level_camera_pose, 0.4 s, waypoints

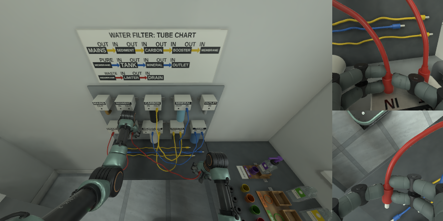R 197 722 253, -12 99 11, -82 -16 54, 6, tips 0 -12 130, 12 10 130, -12 11 131. L -246 667 494, -14 98 17, -98 -16 11, 6, tips 0 13 130, 12 -10 130, -12 -11 131. Base. Head 0 41. Camera 861, 0 66 76, 100 0 0
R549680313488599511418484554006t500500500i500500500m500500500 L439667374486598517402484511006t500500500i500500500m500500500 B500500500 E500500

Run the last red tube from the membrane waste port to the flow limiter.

R549680313488599511417484554000t500518488i500486492m500483491 L439667374486598517402484511019t500507500i500491500m500492499 E500501
